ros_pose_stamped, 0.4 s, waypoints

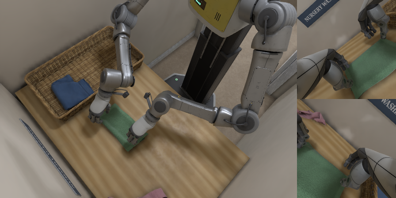R 684 1 71, -6 -2 -100, 96 26 -6, 38, tips 14 24 134, 25 78 135, 7 78 135, -11 79 131. L 605 168 64, 6 0 -100, -100 -8 -6, 38, tips 14 -23 134, 25 -78 135, 7 -78 135, -12 -78 131. Base. Camera 809 440 1089, -31 -34 -89, -80 60 6
right_pose: {position: {x: 0.6841, y: 0.0011, z: 0.0714}, orientation: {x: -0.607, y: -0.794, z: 0.025, w: 0.017}}
right_gripper: {position: 0.0383}
right_thumb: {thumb_x: 0.0141, thumb_y: 0.0236, thumb_z: 0.1343}
right_index: {index_x: 0.0251, index_y: 0.0783, index_z: 0.1350}
right_middle: {middle_x: 0.0067, middle_y: 0.0781, middle_z: 0.1349}
right_ring: {ring_x: -0.0114, ring_y: 0.0790, ring_z: 0.1309}
left_pose: {position: {x: 0.6047, y: 0.1676, z: 0.0642}, orientation: {x: -0.734, y: 0.679, z: -0.022, w: 0.021}}
left_gripper: {position: 0.0385}
left_thumb: {thumb_x: 0.0140, thumb_y: -0.0231, thumb_z: 0.1343}
left_index: {index_x: 0.0252, index_y: -0.0776, index_z: 0.1353}
left_middle: {middle_x: 0.0067, middle_y: -0.0780, middle_z: 0.1355}
left_ring: {ring_x: -0.0117, ring_y: -0.0784, ring_z: 0.1314}
base: {forward: 0.0000, left: 0.0000, turn_left: 0.000}

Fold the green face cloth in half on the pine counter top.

right_pose: {position: {x: 0.6840, y: 0.0011, z: 0.0715}, orientation: {x: -0.607, y: -0.794, z: 0.025, w: 0.017}}
right_thumb: {thumb_x: 0.0144, thumb_y: 0.0237, thumb_z: 0.1344}
right_index: {index_x: 0.0250, index_y: 0.0790, index_z: 0.1349}
right_middle: {middle_x: 0.0067, middle_y: 0.0786, middle_z: 0.1354}
left_pose: {position: {x: 0.6448, y: 0.1510, z: 0.0747}, orientation: {x: -0.703, y: 0.711, z: 0.023, w: -0.022}}
left_gripper: {position: 0.0383}
left_thumb: {thumb_x: 0.0142, thumb_y: -0.0232, thumb_z: 0.1346}
left_middle: {middle_x: 0.0064, middle_y: -0.0783, middle_z: 0.1352}
